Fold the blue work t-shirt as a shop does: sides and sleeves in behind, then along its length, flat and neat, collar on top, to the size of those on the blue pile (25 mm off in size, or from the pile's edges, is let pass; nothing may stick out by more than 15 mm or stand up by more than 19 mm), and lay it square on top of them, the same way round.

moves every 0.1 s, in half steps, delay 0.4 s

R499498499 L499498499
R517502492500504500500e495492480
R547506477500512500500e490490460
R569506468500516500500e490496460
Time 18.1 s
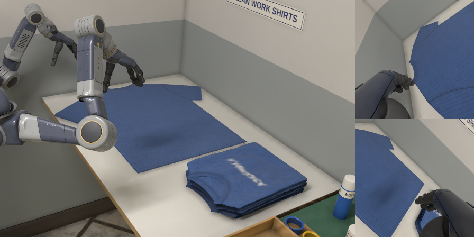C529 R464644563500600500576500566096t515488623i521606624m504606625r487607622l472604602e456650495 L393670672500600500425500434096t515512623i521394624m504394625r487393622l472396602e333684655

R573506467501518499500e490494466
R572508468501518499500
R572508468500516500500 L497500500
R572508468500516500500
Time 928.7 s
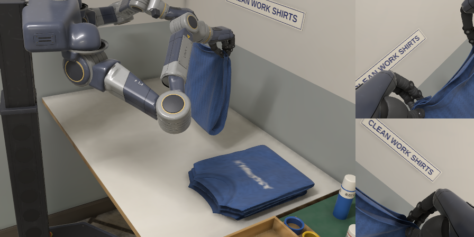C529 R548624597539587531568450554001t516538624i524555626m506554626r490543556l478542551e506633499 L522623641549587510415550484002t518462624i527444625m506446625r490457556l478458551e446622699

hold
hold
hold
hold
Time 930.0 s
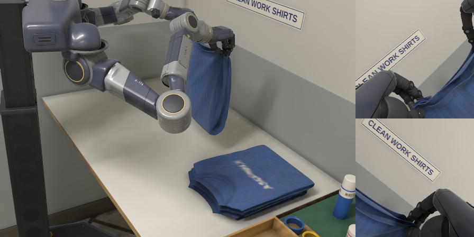C529 R548623597539587531568450554001t516538624i524555626m506554626r490543556l478542551e507632499 L523623641549587510415550484002t518462624i527444625m506446625r490457556l478458551e446622699

R535498473500500497500e492504488 L535498473501500499500e530488477
R538498473 L536498471501502499500e532488473
R541498470 L538498470
R543498467 L542498469500502497500
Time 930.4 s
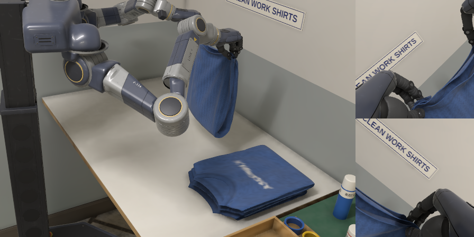C529 R555624593539587531568450554001t516538624i524555626m506554626r490543556l478542551e505633497 L529624636549587509415550484002t518462624i527444625m506446625r490457556l478458551e451622696

R545498466501500499500 L543498467
R546498465 L544498465
R546498465 L545498463499502499500
R548498463e499494496 L545498463e531492466
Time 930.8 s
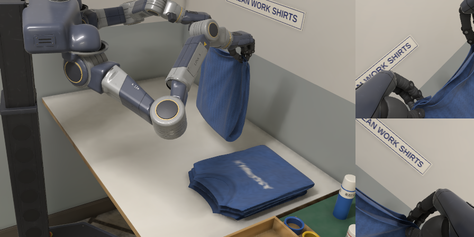C529 R564623587539586531567450554001t516538624i524555626m506554626r490543556l478542551e503634494 L538624630549587509415550485002t518462624i527444625m506446625r490457556l478458551e459619690

R549498465 L545498463500502497500e528492463
R551498463e503496503 L546496462e530494458
R549498465e504498504 L546500462501502499500e528496457
R551496463e508498512 L548498463e525496454
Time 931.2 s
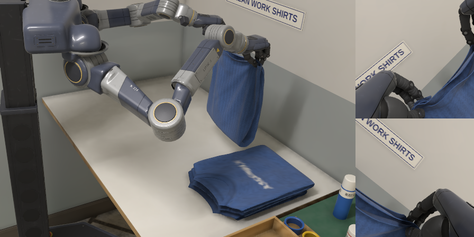C529 R575624579539586532567449554001t516538624i524555626m506554626r490543556l478542551e502635493 L549624622550586508415550486002t518462624i527444625m506446625r490457556l478458551e466619682

R551496463500500497500e511496514 L548496463499502499500e525496454
R549498465 L546496462e523496451
R549498465501502499500 L544498462500502497500e521496450
R549498465501502499500 L544498462500504497500e520498448
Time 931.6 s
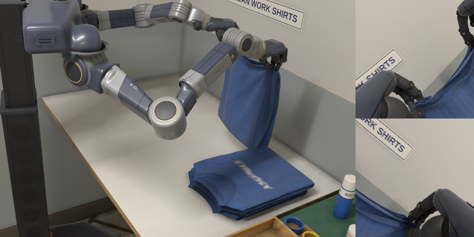C529 R587624571539586532567449554001t516538624i524555626m506554626r490543556l478542551e503634493 L560624614550586508415551488002t518462624i527444625m506446625r490457556l478458551e473617673

R551498463 L546498462e519498444
R549500465500500497500 L545500463500502497500e516496444
R548500466 L544500465499502496500
R545502466 L541502467499502496500
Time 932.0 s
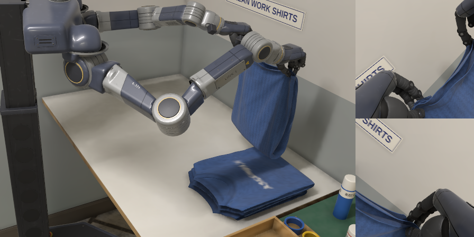C529 R599624563540586532567449553001t516538624i524555626m506554626r490543556l478542551e505633496 L572624605550586507415551489002t518462624i527444625m506446625r490457556l478458551e478615662

R541502470 L536504469500502497500
R535504473 L531504471
R530502477501500499500 L526502473500502497500
R523504481 L520504478
